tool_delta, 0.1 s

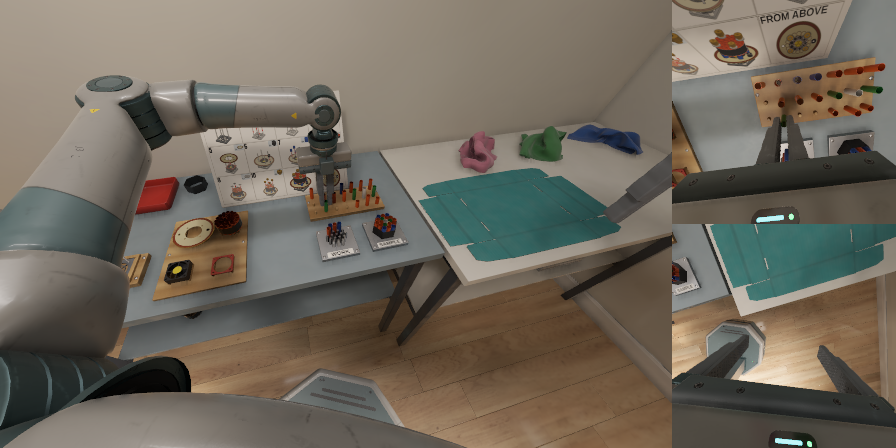R 499 248 226, 0 100 0, 98 0 -19, 128. L -31 450 485, 0 100 0, 97 0 23, 11. Base. Head 11 49. Camera 512, 0 75 66, 100 0 0

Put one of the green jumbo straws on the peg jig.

R500500500500500500500 L500500494500500500497 B500500500
